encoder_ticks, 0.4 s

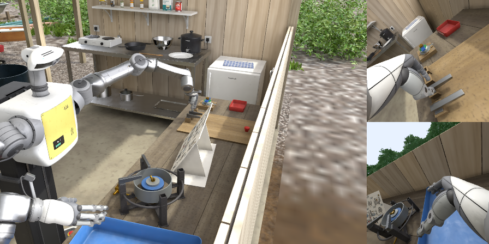R joints -37 76 29 122 -59 30 -154, 437 -354 251, 20 84 -50, 97 -24 0, 104, tips 9 -10 133, 25 113 135, 7 113 135, -11 113 131. L joints 80 86 -119 48 -85 48 -111, 552 827 96, 0 0 -100, -13 -99 0, 11, tips 15 -31 134, 17 -69 136, 7 -47 80, -11 -44 71. Torso joints 713. Base. Camera 882 -1023 933, -19 87 -45, 97 22 3
1628,2916,2380,3434,1371,2394,292,104,9,-10,133,25,113,135,7,113,135,-11,113,131,2958,3021,692,2589,1082,2599,783,11,15,-31,134,17,-69,136,7,-47,80,-11,-44,71,713,0,0,2048

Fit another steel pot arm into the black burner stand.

1628,2916,2381,3434,1371,2394,292,103,8,-10,132,25,112,135,7,113,135,-11,113,131,2963,3023,691,2595,1076,2601,789,11,15,-32,134,17,-70,135,7,-47,80,-11,-43,71,713,0,0,2048
